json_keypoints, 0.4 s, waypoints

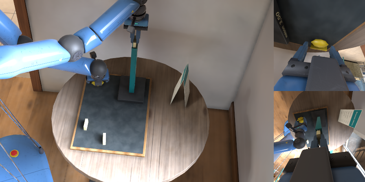R 689 -1 353, 0 0 -100, 91 -42 0, 11. L 550 91 45, 11 47 -88, -97 24 0, 76. Base. Camera 191 -1161 1577, 26 57 -78, 93 -35 5
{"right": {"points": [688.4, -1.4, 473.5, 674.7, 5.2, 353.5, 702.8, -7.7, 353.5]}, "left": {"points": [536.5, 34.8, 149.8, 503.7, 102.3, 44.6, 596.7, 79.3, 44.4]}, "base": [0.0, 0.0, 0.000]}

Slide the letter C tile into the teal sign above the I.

{"right": {"points": [687.2, -2.2, 462.7, 666.7, 8.4, 342.5, 710.2, -11.8, 342.9]}, "left": {"points": [535.5, 35.0, 138.4, 522.4, 97.4, 33.1, 576.5, 84.0, 33.1]}, "base": [0.3, 0.6, 0.000]}
